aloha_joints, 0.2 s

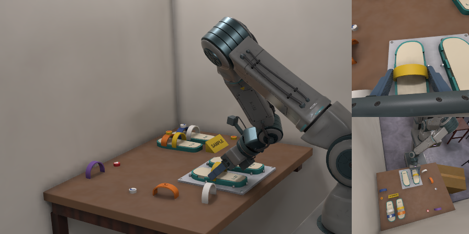R joints -4 51 -49 127 126 61 44, 534 -234 36, 72 -1 -69, -1 -100 1, 66. Torso joints 486. Base. Camera -275 1163 665, 54 -79 -27, -83 -55 -5
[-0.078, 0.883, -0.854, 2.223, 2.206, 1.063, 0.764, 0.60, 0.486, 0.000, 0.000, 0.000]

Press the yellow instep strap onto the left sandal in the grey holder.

[-0.070, 0.887, -0.850, 2.215, 2.189, 1.064, 0.771, 0.51, 0.486, 0.000, 0.000, 0.000]
